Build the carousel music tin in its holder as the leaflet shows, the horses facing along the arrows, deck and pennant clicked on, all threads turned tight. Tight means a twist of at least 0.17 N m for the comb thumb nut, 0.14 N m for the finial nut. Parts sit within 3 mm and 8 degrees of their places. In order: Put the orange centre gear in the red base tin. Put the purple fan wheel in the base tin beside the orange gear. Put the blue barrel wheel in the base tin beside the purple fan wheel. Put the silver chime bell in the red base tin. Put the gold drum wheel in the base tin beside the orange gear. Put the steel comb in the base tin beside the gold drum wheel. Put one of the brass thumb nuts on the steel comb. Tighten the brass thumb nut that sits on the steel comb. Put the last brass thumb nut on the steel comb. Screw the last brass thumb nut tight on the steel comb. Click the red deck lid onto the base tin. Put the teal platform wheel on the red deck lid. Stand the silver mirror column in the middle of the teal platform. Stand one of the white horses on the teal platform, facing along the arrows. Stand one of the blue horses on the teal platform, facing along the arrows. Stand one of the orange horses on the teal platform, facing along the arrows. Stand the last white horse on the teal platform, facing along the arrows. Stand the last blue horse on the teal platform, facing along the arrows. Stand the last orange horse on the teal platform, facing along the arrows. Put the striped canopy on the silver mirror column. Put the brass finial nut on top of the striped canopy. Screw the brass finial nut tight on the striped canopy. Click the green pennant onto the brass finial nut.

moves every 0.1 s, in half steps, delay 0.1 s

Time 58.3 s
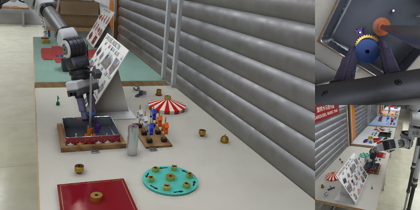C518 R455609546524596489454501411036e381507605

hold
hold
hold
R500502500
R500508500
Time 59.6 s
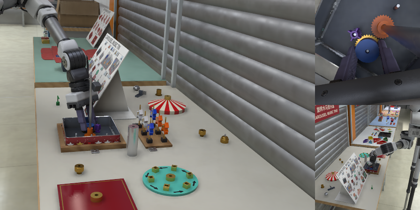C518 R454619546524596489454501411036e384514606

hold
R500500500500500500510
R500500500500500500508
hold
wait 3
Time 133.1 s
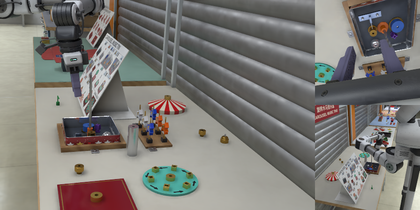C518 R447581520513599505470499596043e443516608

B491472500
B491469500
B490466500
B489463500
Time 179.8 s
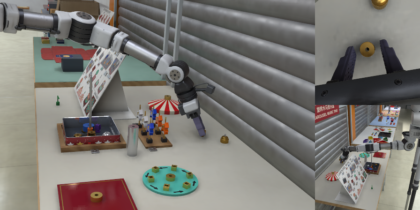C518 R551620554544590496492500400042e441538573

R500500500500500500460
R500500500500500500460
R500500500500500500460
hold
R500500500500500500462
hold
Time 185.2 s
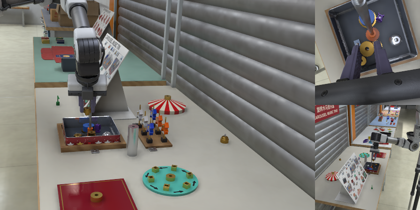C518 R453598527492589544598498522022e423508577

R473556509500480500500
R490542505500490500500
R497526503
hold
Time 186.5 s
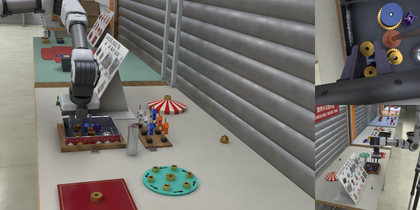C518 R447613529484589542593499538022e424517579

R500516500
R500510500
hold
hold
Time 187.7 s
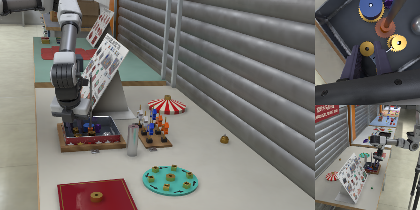C518 R447615529507589545599499486022e424514578

R500502500500500500510
R500502500500500500509
hold
hold
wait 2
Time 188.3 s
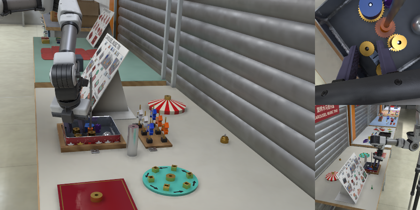C518 R447615529507589545599499486031e424514578

R500492500
R500476500
R499472502500488500500
R499484502500466500500
R499500504500442500500
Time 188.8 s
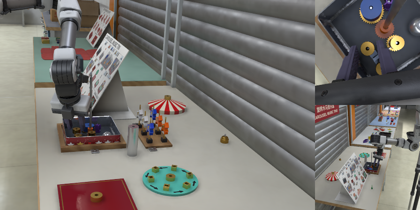C518 R447612529507589545599499488031e424512578

R499504504500426500500
R497504503500422500500
R495504503500428500500
R497506503500448500500
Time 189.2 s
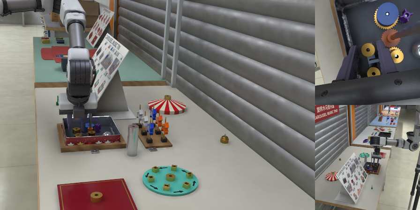C518 R446612530486589543594499534031e424516579

R499508502
R500508500499494502469
hold
hold
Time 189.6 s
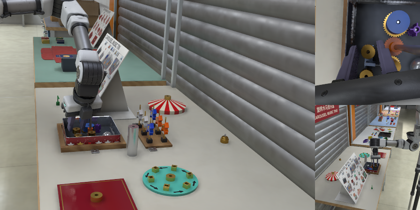C518 R446613530476589538584499555031e423519581

hold
hold
hold
R502500501501516498500
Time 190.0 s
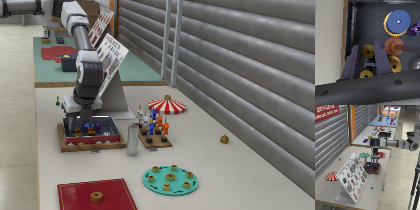C518 R446614530475589538584500555022e423519580

R502500501501546498500
R504500501500578500500
R506500502500600500500
R506500502500610500500
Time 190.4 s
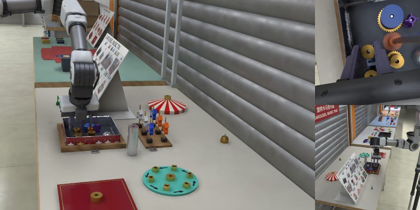C518 R446614530488589544596499529022e424516579

R506500500500612500500
R506500500500612500500e472462519
R507500498502612501500e457482542
R506500495502612501500e442492556
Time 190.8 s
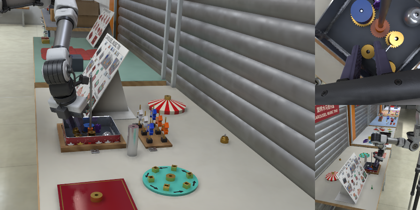C518 R448614530523589540589498454022e421508580

R506500495502614501500e421500573
R504502495501614502500e401506582
R504502495502614501500e390510578
R502502494502612501500e403490555
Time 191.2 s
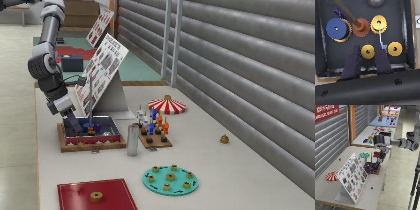C518 R449613530545588513530499404022e406508594

R500502494502612501500e433456522
R500502494502604501500e468434497
R497502495502594501500e499430475
R499502498501570498500e518440468
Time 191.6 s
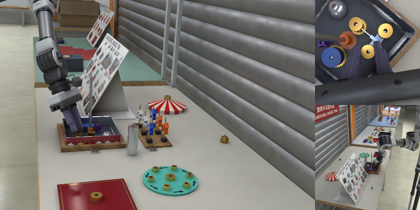C518 R449614529541589480455500411022e391501600

R501500498501538498500e517466478
hold
hold
hold
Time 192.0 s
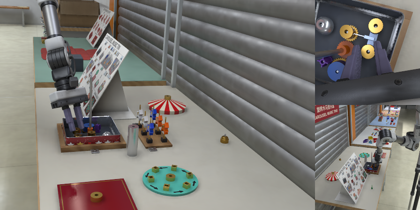C518 R448614528533589468429501430022e394493596

R502500501500500500510
R502500501500500500509e494508507
Re491512510
hold
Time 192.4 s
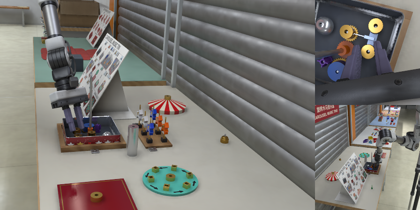C518 R448614528533589468429501430022e393493596

hold
hold
R498498499
R498494499
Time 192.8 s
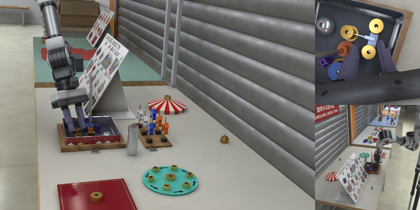C518 R448614528533589468429501430031e393494597

R500492500500486500500
R501496502502456501500
R501498504502426501500
R503498505500402500500
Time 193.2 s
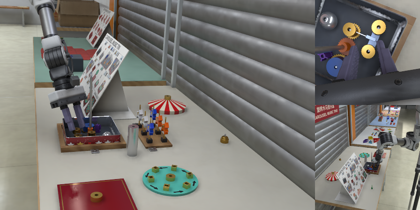C518 R448613529538589475443501418031e389499601

R505498506499390498500
R503500505501386498500
R501500504501386498500e575602470
R501500504500386500500
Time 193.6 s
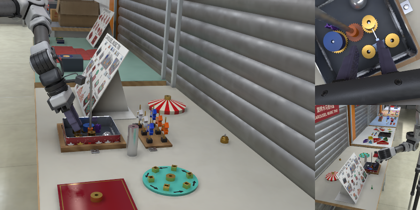C518 R449612530546589507515500401031e387527606

R498502506502384501500
R494502505501384502500e591546439
R493502504501386502500e596484434
R493500504502386501500e591436439
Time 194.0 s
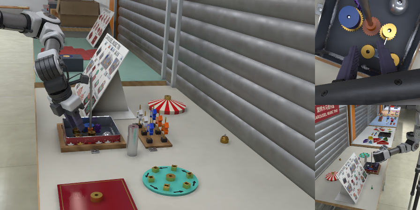C518 R448612531527589536581499442031e404542596

R493498504502384501500e575422443
R493500502500384500500e553436455
R496500499500390500500
R494502498500404500500e509498490
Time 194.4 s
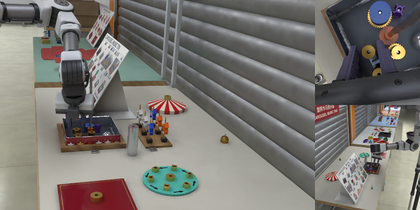C518 R446612531493589545599499517031e419529585

R495504496500430500500e506490495
R498506499501464498500
R500508500500488500469
hold
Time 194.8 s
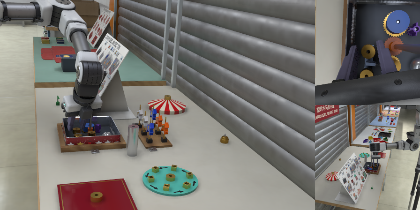C518 R446613530476589539584499555031e421528584

R500502500
hold
hold
hold
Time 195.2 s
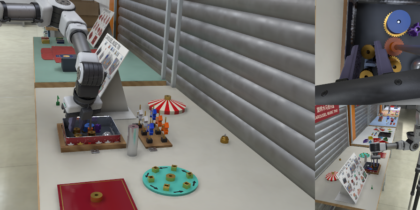C518 R446614530475589538584499555024e421528584

R502500501500514500500
R502500501500544500500
R504500501501574498500
R506500502500598500500
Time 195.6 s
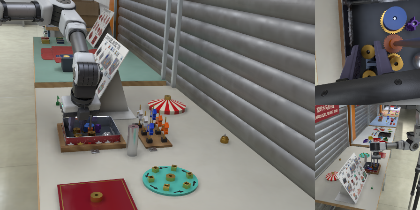C518 R446614531483589542592499538023e421527583

R506500502500608500500
R506500500500612500500
R506500500499612502500
R507500498501614502500
